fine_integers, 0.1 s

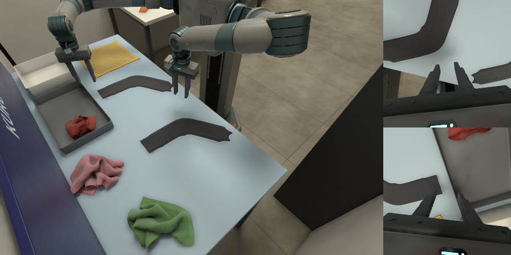R 626 -291 103, 0 0 -100, 78 -62 0, 60. L 426 137 124, -1 -7 -100, 28 -96 6, 40. Base. Camera 944 610 765, -48 -39 -79, -63 78 0
62567,-29109,10298,-28283,-13668,-25,6009,42601,13705,12360,30455,4313,-331,4036,0,0,0

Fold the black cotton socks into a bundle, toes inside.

60496,-28208,10288,-26975,-16075,-14,5509,40539,8189,11793,30585,4601,-176,4035,1,17,-3
